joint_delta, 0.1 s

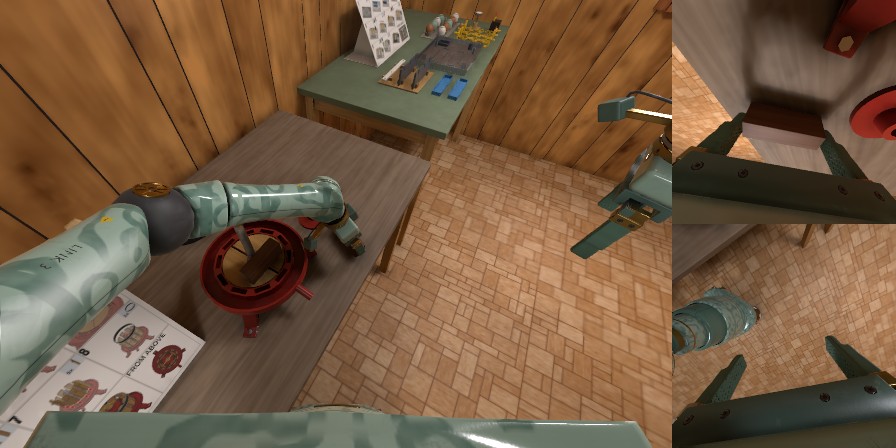R joints 103 80 -89 122 -124 118 138, 365 -371 323, 1 1 -100, 70 -71 0, 110. L joints 72 5 -104 59 88 -51 18, 539 -28 33, 21 -29 -93, 83 56 2, 99. Torso joints 382. Base. Camera 126 1 631, 60 1 -80, 1 -100 0

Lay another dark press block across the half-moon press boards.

L535533525539548457454490 B500500500
